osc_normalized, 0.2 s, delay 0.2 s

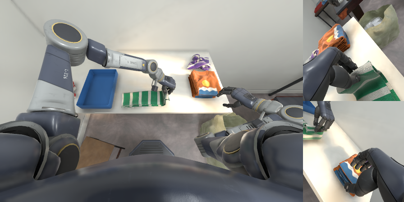R 364 -393 177, 32 19 -93, 81 46 37, 44, tips 15 17 124, 21 76 126, 4 77 126, -13 77 122, -27 79 109. L 456 -106 109, 1 -2 -100, 1 100 -2, 5, tips 15 -34 125, 21 -54 127, 3 -53 127, -13 -48 122, -28 -49 110. Base. Head 0 62. Camera 98 -2 666, 47 0 -88, 0 -100 0

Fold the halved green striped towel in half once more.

[0.000, 0.000, 0.000, 0.000, 0.000, 0.000, 0.07, 0.000, 0.000, 0.000, 0.000, 0.000, 0.000, 0.000, 0.000, 0.000, 0.000, 0.000, 0.000, 0.000, 0.000, 0.000, -0.002, 0.124, 0.060, -0.037, 0.002, -0.001, 1.00, 0.000, 0.000, 0.000, 0.000, 0.000, 0.000, 0.000, 0.000, 0.000, 0.000, 0.000, 0.000, 0.000, 0.000, 0.000, 0.000, 0.000, 0.000, 0.000, 0.000]
